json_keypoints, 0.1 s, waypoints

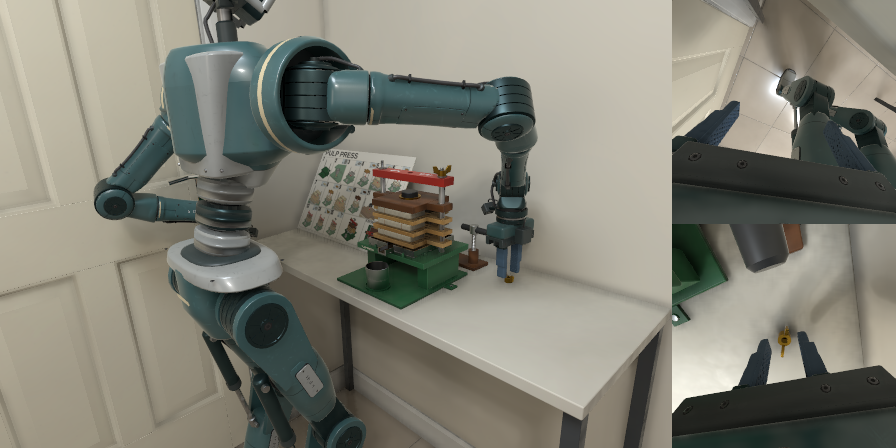R 519 -314 801, 0 -1 -100, 99 -14 0, 36. L 119 270 716, -3 -11 -99, 29 -95 9, 110. Base. Camera -377 -803 1239, 59 75 -30, 77 -63 -7
{"right": {"points": [519.4, -313.2, 920.7, 491.5, -310.5, 800.8, 546.6, -318.4, 800.7]}, "left": {"points": [123.0, 282.6, 835.1, 138.1, 207.9, 721.9, 100.5, 331.7, 709.8]}, "base": [0.0, 0.0, 0.000]}

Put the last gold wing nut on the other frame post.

{"right": {"points": [518.7, -313.8, 905.9, 491.1, -310.2, 785.9, 546.2, -318.2, 785.9]}, "left": {"points": [122.4, 282.9, 835.1, 137.7, 208.0, 722.0, 100.0, 331.8, 709.6]}, "base": [-0.2, -0.1, -0.001]}
